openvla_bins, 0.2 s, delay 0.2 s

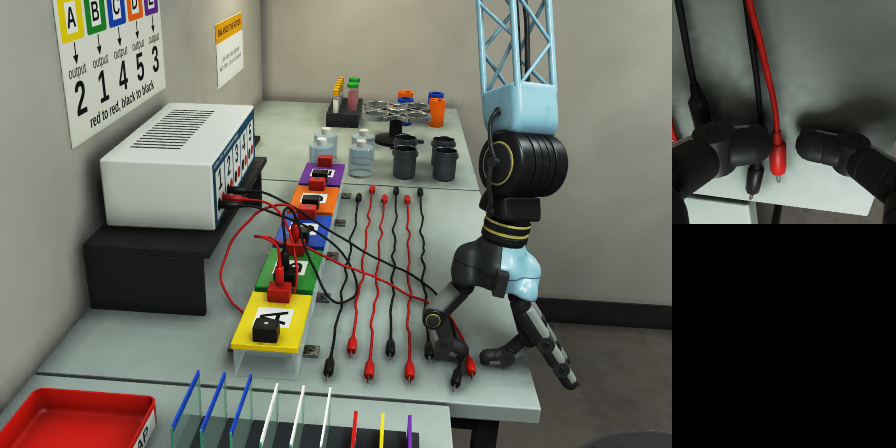R 188 185 955, -17 94 31, 98 19 -6, 15, tips 0 -20 158, 30 125 157, 0 18 160, -30 125 157. Base. Camera 550, 2 -92 -39

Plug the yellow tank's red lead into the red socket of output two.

138 129 127 128 128 128 26 128 128 128 128 128 128 128 128 128 128 128 128 128 128 128
